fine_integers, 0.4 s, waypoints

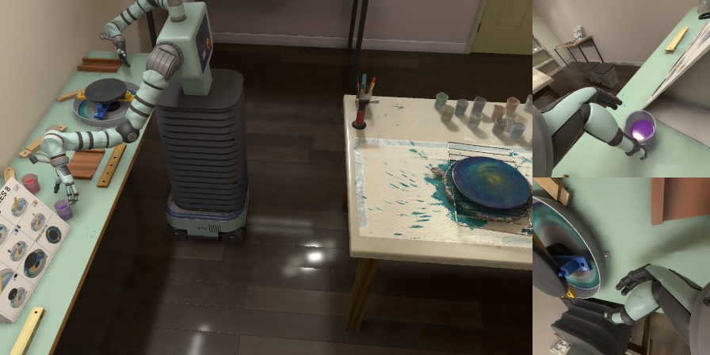R 402 -246 109, -57 82 4, -4 1 -100, 37, tips 12 14 105, 18 64 105, 3 64 105. L 356 681 95, 23 34 -91, 87 -50 3, 80, tips 12 7 104, 17 -85 105, 3 -86 105. Base. Camera -501 1793 1376, 6 -70 -71, -100 -9 0
40172,-24588,10863,-14905,-4489,5047,3700,1245,1423,10456,1799,6369,10508,307,6397,10548,35583,68070,9513,-25115,-14651,-5588,7963,1227,656,10439,1743,-8547,10539,310,-8586,10527,0,0,0

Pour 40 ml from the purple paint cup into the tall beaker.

40192,-24551,10860,-14913,-4485,5053,3740,1241,1385,10454,1796,6400,10492,303,6406,10546,36433,69387,5784,-25111,-14679,-5673,7050,1227,156,10440,1742,-8115,10545,310,-8086,10527,6,16,1
